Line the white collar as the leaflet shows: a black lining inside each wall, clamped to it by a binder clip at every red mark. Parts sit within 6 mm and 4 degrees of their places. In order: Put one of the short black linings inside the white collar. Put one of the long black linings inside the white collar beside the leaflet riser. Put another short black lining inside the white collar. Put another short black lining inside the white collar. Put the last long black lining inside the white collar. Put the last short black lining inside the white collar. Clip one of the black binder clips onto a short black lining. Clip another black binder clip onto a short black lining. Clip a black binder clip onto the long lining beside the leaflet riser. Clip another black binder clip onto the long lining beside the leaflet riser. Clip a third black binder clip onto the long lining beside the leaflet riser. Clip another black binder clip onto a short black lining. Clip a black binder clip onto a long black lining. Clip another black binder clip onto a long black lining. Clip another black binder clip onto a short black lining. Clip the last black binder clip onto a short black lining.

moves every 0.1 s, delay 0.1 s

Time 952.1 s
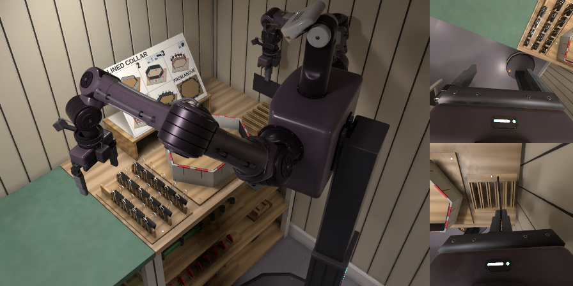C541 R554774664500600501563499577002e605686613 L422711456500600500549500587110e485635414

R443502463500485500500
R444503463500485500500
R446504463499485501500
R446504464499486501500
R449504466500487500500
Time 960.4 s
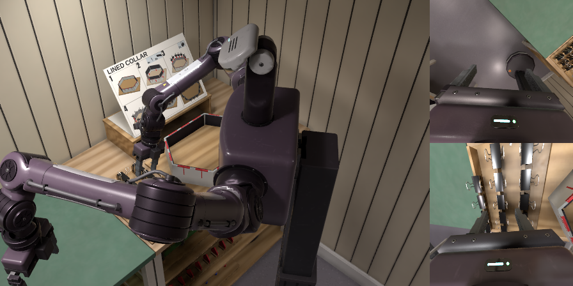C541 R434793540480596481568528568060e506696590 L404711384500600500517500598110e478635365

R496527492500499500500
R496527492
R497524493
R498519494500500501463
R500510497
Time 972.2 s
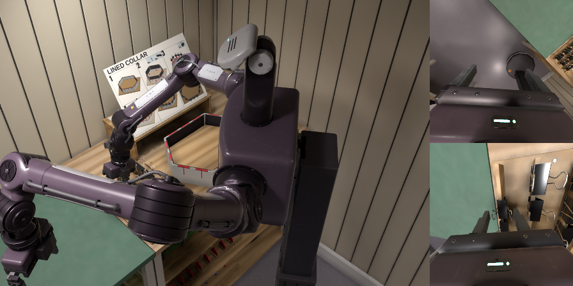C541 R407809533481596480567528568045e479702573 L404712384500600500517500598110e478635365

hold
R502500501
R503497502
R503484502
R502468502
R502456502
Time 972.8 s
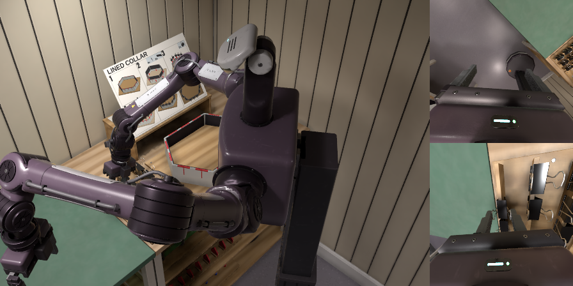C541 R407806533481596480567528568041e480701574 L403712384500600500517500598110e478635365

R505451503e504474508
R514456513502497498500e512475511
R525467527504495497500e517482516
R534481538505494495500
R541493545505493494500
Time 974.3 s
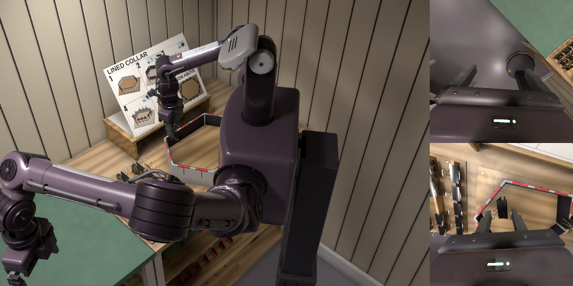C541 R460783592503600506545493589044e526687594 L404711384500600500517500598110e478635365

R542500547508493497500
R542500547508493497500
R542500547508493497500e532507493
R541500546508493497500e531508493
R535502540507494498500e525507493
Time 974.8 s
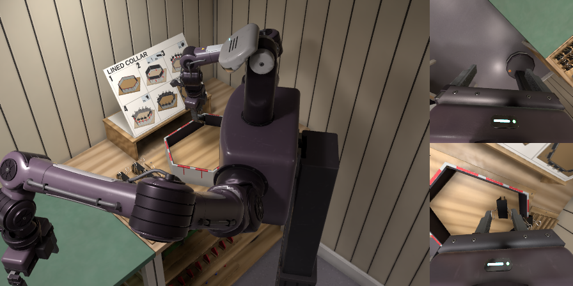C541 R483783618507597521532478592044e546690592 L404711384500600500517500598110e477635366

R528506531506495499500
R517512518504497499500
R507516507
R501510501501499500500
hold
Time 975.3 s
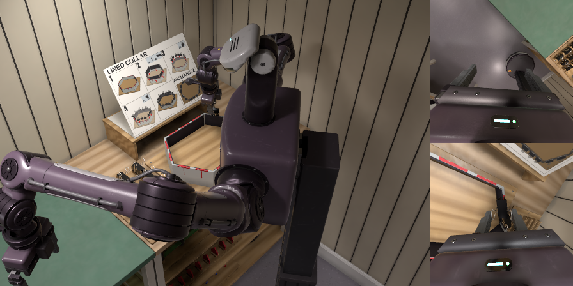C541 R496789633508595530524469592044e554692590 L404711384500600500517500598110e477635366

R501499499
hold
hold
R501501499
R500503500499500501500
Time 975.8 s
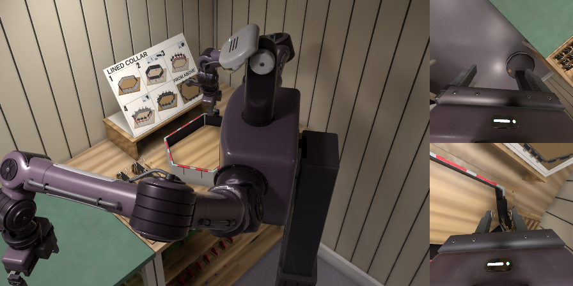C541 R496790633508595530523469592044e554692590 L404711384500600500517500598110e477635366

R501502502
R502500503499500500500
R503498506496500501500
R503497509491500502500
R504498511487500503500
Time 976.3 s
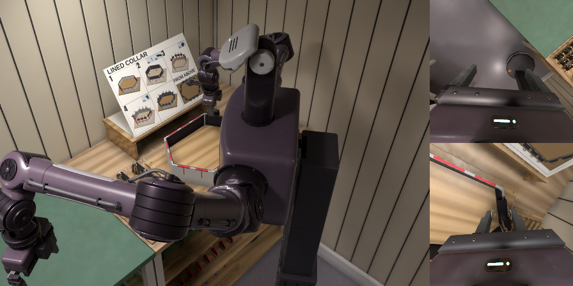C541 R496791635507596526524473593042e553692590 L404711384500600500517500598110e477635366

R504499512486500504500
R503499509492500503500
hold
hold
hold
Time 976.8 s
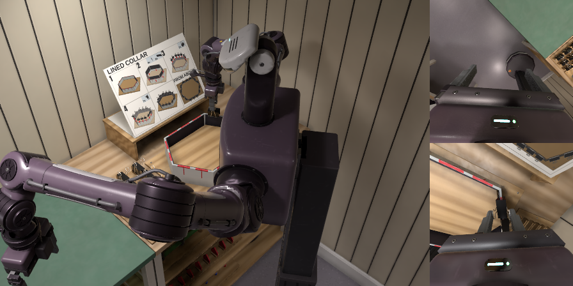C541 R497790638502600506525494597037e549691592 L404711384500600500517500598110e477635366

hold
R504504507492500502500
R505508511483500504500
R504511511482500504500
R502513508484500504500
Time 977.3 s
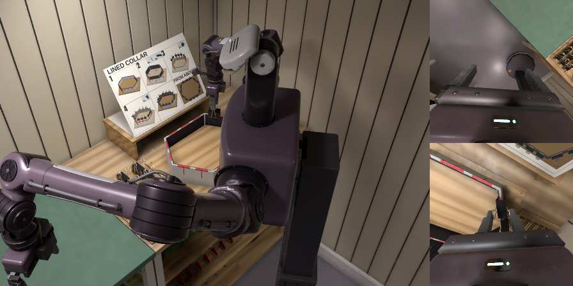C541 R498792640498600492525508596036e541690593 L404711384500600500517500598110e477635366

R503510507487500503500e448518498
R504504508494500501500e462523496
R504502507499500500524e480516496
R503501506e492506498
hold
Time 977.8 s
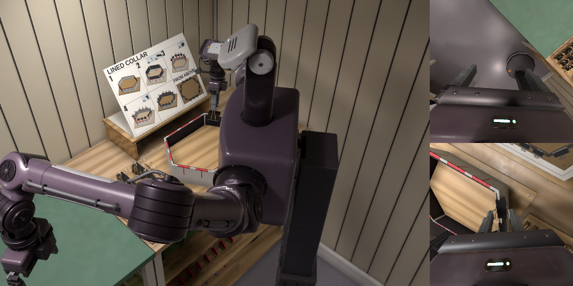C541 R498796643492595469524532592035e519698593 L403712384500600500517500598110e477635366

hold
hold
hold
R501499499
R500498497
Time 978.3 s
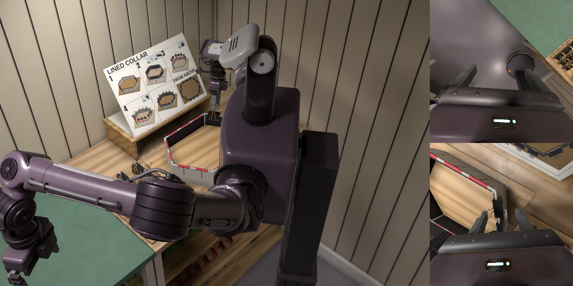C541 R499796644493595471524530592062e518698593 L404711385500600500517500598110e477635366

R501490498
R502477503
R498470500500501500500
R490470490500503500500
R482479475500504500500
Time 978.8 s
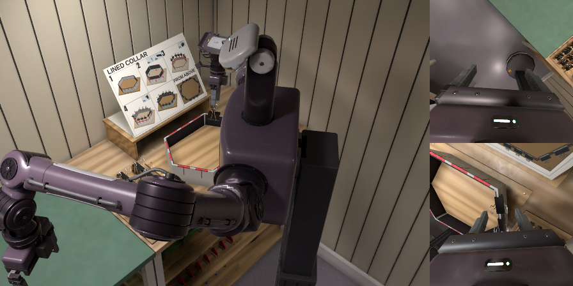C541 R498788645493596472525529592061e520694593 L404711385500600500517500598110e477635366

R474491462500505500500
R469499456500506500500
R465503453500507500500
R462504450500508500500
R462504449500508500500
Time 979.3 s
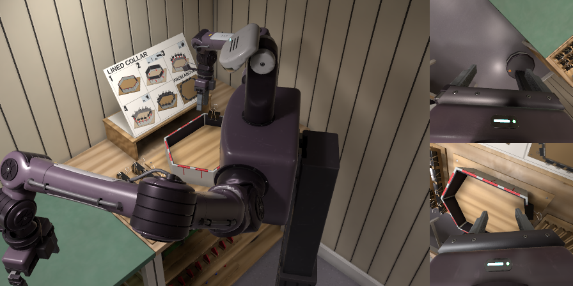C541 R483784626490596473534529589061e537689594 L404711384500600500517500598110e477635366

R463504448500507500500
R464504448500507501500
R463504449500508501500
R464505449500508500500
R463505449500508500500
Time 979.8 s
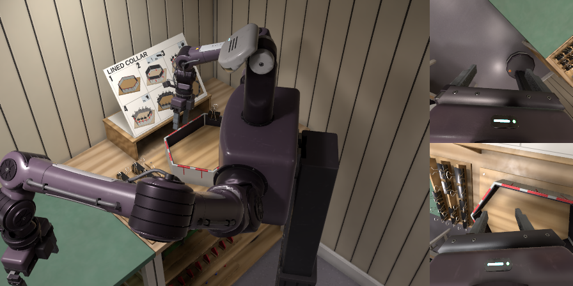C541 R463786601487596475546528584061e536689594 L404711384500600500517500598110e477635366

R463505450500508500500
R463504450500507501500
R464504450500507501500e461500496
R464504450500508500500e457501492
R464504451500508500500
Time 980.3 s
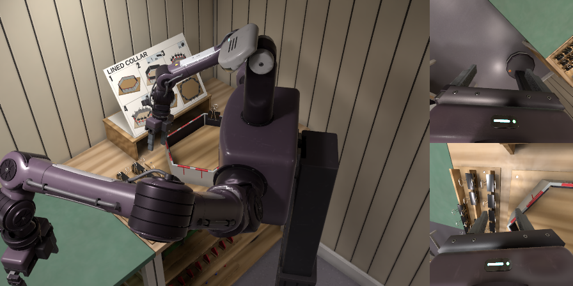C541 R440790570483596478559528576061e518690594 L404712384500600500517500598110e477635366

R469505455500507500500
R476502466500505500500
R484501478500503501500
R494500490
hold
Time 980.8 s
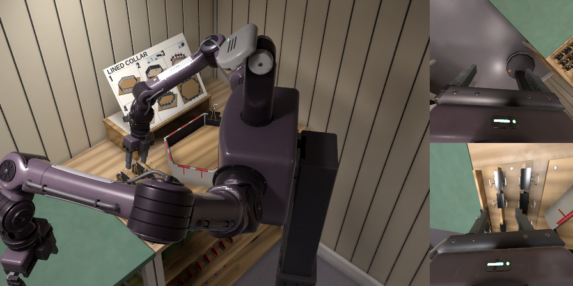C541 R423792550481596480567527569061e500693588 L403712384500600500517500598110e478635365

hold
R501499501500500500500
R500503500
R498512497
R497522495
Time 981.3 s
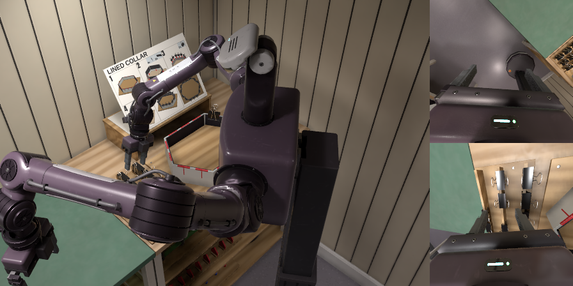C541 R423793549481596480567528569061e499693588 L404711384500600500517500598110e478635365

R496527495
R496526495
R497522495
R498517497500500500462
R499508499
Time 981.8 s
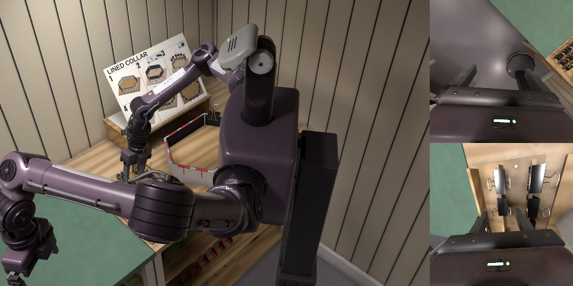C541 R420806546481596480567527569061e493699584 L404712384500600500517500598110e478635365

hold
R501499499
hold
hold
hold
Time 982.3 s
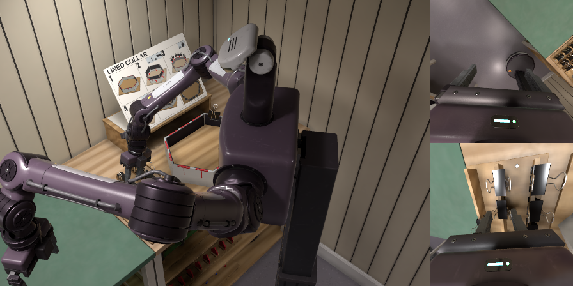C541 R420809546481596480567527569042e492701583 L404711384500600500517500598110e478635365

hold
R501495500e497495499
R501481500
R501465500
R502453500
R506451505501498499500
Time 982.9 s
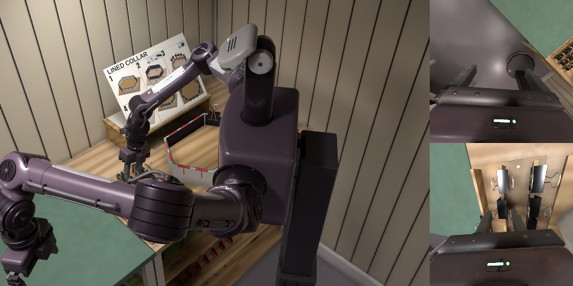C541 R420801546481596480567528569042e494696585 L403712384500600500517500598110e478635365

R516458518503490498500
R527470531505483496500
R535485542507477494500
R540496549508473494500
R541501551509473496500e521492507 Le497500503
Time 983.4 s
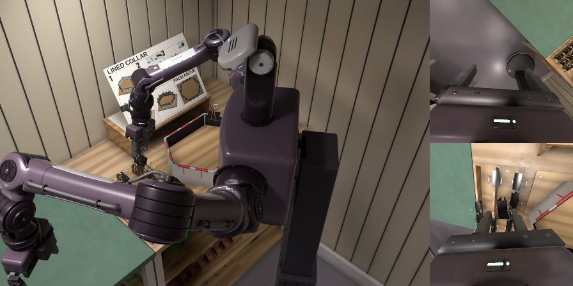C541 R430782558490598484550519584043e504688590 L404712384500600500517500598110e478635365

R541501552510473497500
R541500551511473498500
R540501551511472498500
R539501551511472500500
R538501551511473501500
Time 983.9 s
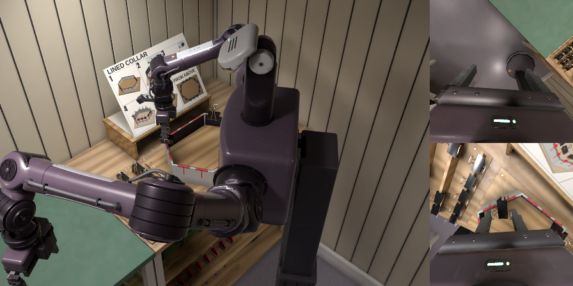C541 R452782587500600501501499600044e521686594 L404711384500600500517500598110e478635366

R537501550510473502500
R537500549510473503500
R537500549510473505500
R535500547509473505500e549510486
R530503540508477505500e538509486
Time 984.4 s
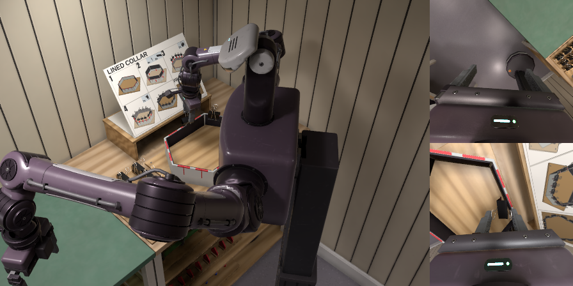C541 R473783615489598517452480585044e550691591 L404711384500600500517500598110e477635366

R522507530506482504500e526506489
R512513517503490502500e510500496
R504515506501496501500e499497501
R501509500e496498502
R501502498e498499501
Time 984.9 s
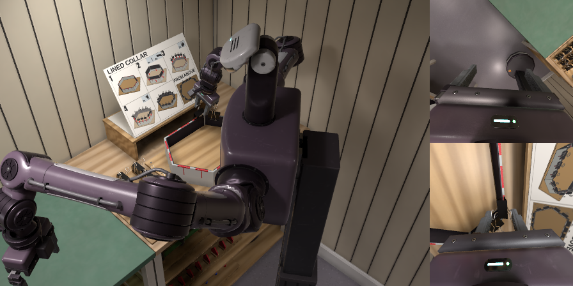C541 R483789629478595521432470567044e561693587 L404711384500600500517500598110e477635366

Re499497501
hold
hold
R500499498
R499499497 B500498500
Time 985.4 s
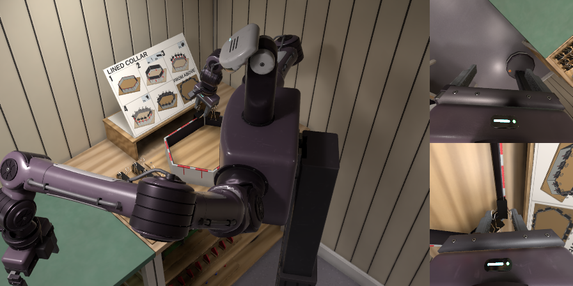C541 R484790629478595521432470567044e561692587 L404711384500600500517500598110e477635366

R498499494 B499495500
R498499491 B498491500
R498499490 B497489501
R497500490500500501500 B497488501
R496500489 B497487500
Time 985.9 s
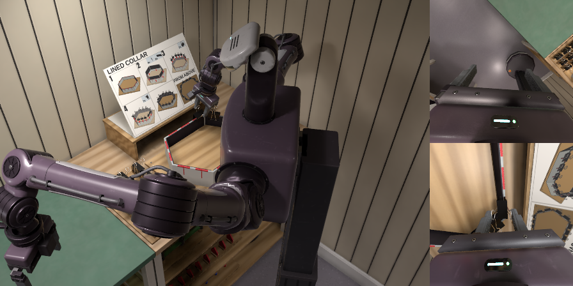C541 R483789629479595521432470567044e562692590 L405712387500600500517500598110e479635369

R496499488 B497487500
R496499489 B497489500
R497499490 B498491500
R498498492 B499493500
R499498495
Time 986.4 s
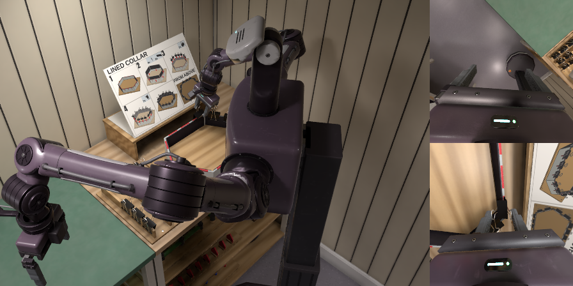C541 R483790630478595521432469567044e564692597 L408711394500600500517500598110e481635375

hold
hold
hold
hold
hold
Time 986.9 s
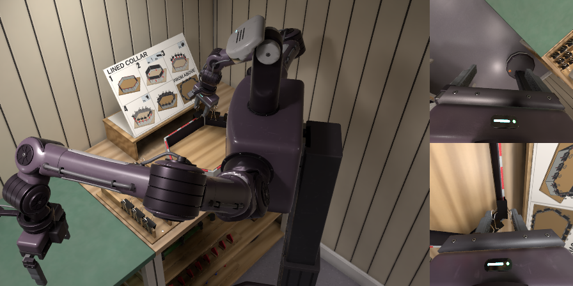C541 R483790629478595521432469567044e564692598 L408712394500600500517500599110e482635376

R502502500
R502504500
R500503501
R497500502500500499500
R496498504497500496500
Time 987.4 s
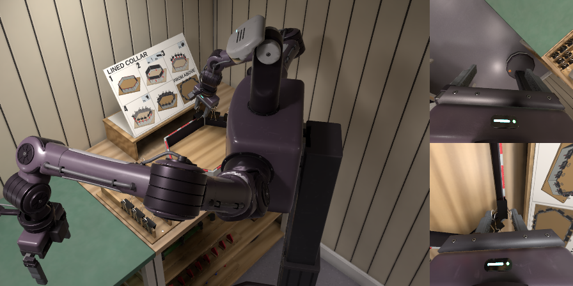C541 R483791630478595521432469567044e564692598 L408711394500600500517500598110e482635376

R493497507494500494500
R491498509491500491500
R490497509490500490500
R492498506494500494500
hold
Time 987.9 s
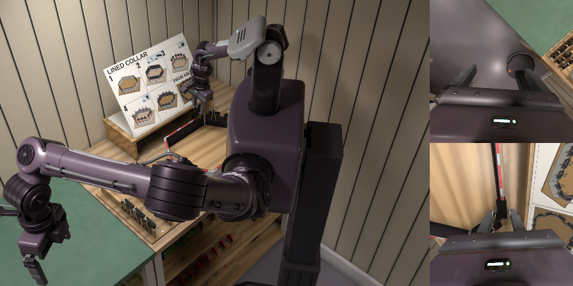C541 R480790633493600506429490570037e547690603 L408711394500600500517500598110e481635376

hold
hold
R497502505495500494500
R493506508489500487500
R490510507488500486500
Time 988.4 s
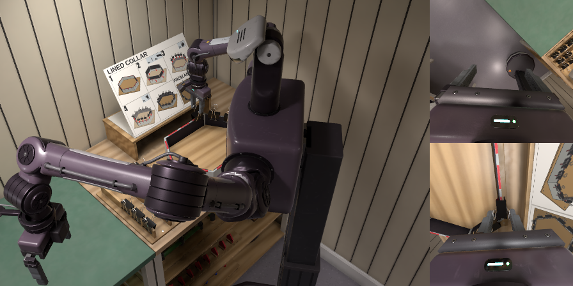C541 R479791634496600503429495570036e539689604 L408711394500600500517500598110e482635376

R494514504488500487500e426507486
R496510504491500490500
R495502506496500495500
R494500505499500499523
hold
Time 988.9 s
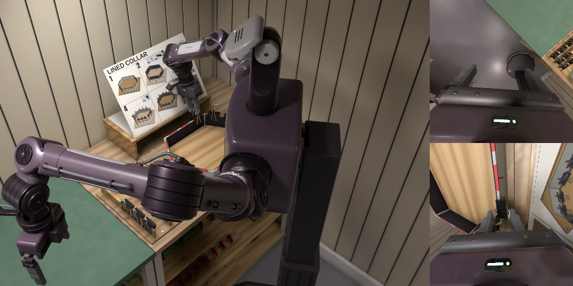C541 R476796636521595479432530567035e504695598 L408712394500600500517500598110e482635376

hold
hold
hold
hold
R500499501
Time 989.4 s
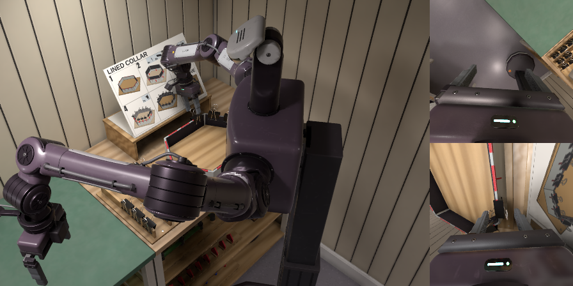C541 R475796637521595479432530567061e500696596 L408712394500600500517500599110e482635376

hold
R501499500
R503498498
R502491499
R499477502
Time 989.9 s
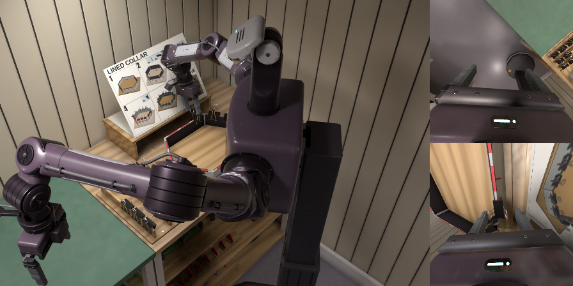C541 R475796637521596479432529567060e502695597 L408711394500600500517500599110e482635376

R493469500501506500500
R486469492502519501500
R481478483503532502500e519485508
R480491476504540502500e531491512
R479499473505545502500e536498511 Le496499502
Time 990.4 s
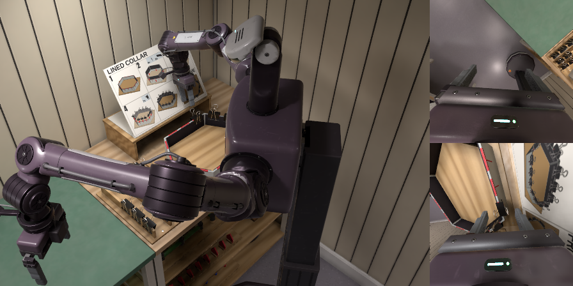C541 R469783635513597478452526584060e508688600 L408712394500600500517500599110e482635376

R479501473506547502500
R479502473506547500500
R479504473505547499500
R479503473505547499500
R481503473505547498500
